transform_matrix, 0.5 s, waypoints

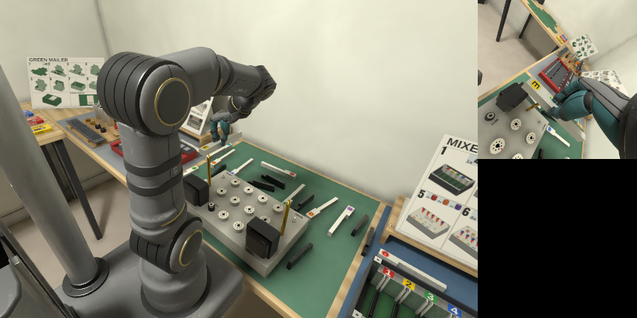R 356 148 260, 0 0 -100, 0 100 0, 7, tips 12 32 105, 18 52 107, 3 52 107. Base. Camera -90 -268 610, 66 51 -56, 64 -77 5
matrix: -1.000 -0.004 -0.002 0.356 -0.004 1.000 -0.002 0.148 0.002 -0.002 -1.000 0.260; gripper: 0.007; thumb: 0.012 0.032 0.105; index: 0.018 0.052 0.107; middle: 0.003 0.052 0.107
base: 0.000 0.000 0.000

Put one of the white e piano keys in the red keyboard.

matrix: -0.999 -0.037 0.004 0.353 -0.037 0.999 0.015 0.384 -0.004 0.015 -1.000 0.259; gripper: 0.000; thumb: 0.013 0.052 0.097; index: 0.017 0.042 0.104; middle: 0.003 0.045 0.104
